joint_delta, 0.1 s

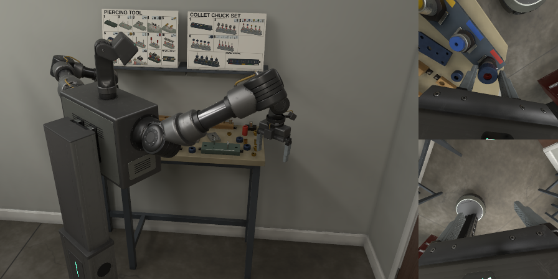R joints -32 131 31 111 -69 28 138, 453 -444 317, 0 0 -100, 0 -100 0, 110. L joints 110 74 -127 108 -71 0 -164, 399 525 110, 0 0 -100, -96 28 0, 46. Torso joints 860. Base. Camera -646 -1126 1032, 65 60 -46, 68 -73 1

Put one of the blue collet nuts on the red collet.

R497498499501502496501500 L499498493499508498670509 T503 B500500500
